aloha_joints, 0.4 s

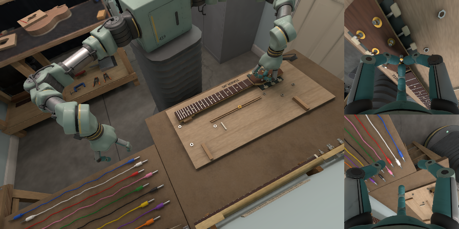R joints 90 77 -83 101 -129 120 52, 420 -483 164, 0 0 -100, -36 93 0, 80, tips 0 -48 147, 42 24 147, -42 24 147. L joints 84 52 -92 104 -126 101 12, 483 282 63, 0 0 -100, 99 -16 0, 10, tips 0 13 132, 11 -7 133, -12 -6 132. Torso joints 397. Base. Camera 779 -344 739, -51 17 -84, 55 82 -16
[1.463, 0.904, -1.613, 1.815, -2.208, 1.758, 0.214, 0.07, 0.000, 0.013, 0.132, 0.011, -0.007, 0.133, -0.012, -0.006, 0.132, 1.580, 1.346, -1.447, 1.759, -2.259, 2.090, 0.904, 0.56, 0.000, -0.048, 0.147, 0.042, 0.024, 0.147, -0.042, 0.024, 0.147, 0.397, 0.000, 0.000, 0.000]

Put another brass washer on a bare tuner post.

[1.440, 0.900, -1.614, 1.807, -2.217, 1.737, 0.223, 0.00, 0.000, 0.010, 0.131, 0.007, -0.004, 0.130, -0.007, -0.004, 0.130, 1.579, 1.346, -1.447, 1.759, -2.259, 2.090, 0.904, 0.56, 0.000, -0.048, 0.147, 0.042, 0.024, 0.147, -0.042, 0.024, 0.147, 0.397, 0.000, 0.000, 0.000]
